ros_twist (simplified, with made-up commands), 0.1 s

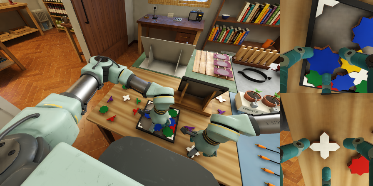R 342 -153 38, 0 0 -100, 82 -57 0, 67, tips 0 -42 147, 36 21 147, -36 21 147. L 387 54 44, 0 0 -100, 70 71 0, 50, tips 0 33 146, 29 -16 146, -29 -16 146. Base. Head 23 47. Camera 99 29 600, 62 26 -74, 39 -92 0

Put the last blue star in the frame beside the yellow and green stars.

right_twist: {linear: {x: 0.000, y: 0.000, z: 0.000}, angular: {x: 0.00, y: 0.00, z: 0.00}}
right_gripper: {position: 0.067}
right_thumb: {thumb_x: 0.000, thumb_y: 0.000, thumb_z: 0.000}
right_index: {index_x: 0.000, index_y: 0.000, index_z: 0.000}
right_middle: {middle_x: 0.000, middle_y: 0.000, middle_z: 0.000}
left_twist: {linear: {x: 0.000, y: 0.000, z: 0.000}, angular: {x: 0.00, y: 0.00, z: 0.00}}
left_gripper: {position: 0.035}
left_thumb: {thumb_x: 0.000, thumb_y: 0.000, thumb_z: 0.000}
left_index: {index_x: 0.000, index_y: 0.000, index_z: 0.000}
left_middle: {middle_x: 0.000, middle_y: 0.000, middle_z: 0.000}
cmd_vel: {linear: {x: 0.000, y: 0.000}, angular: {z: 0.00}}
head: {pan: 0.00, tilt: 0.00}
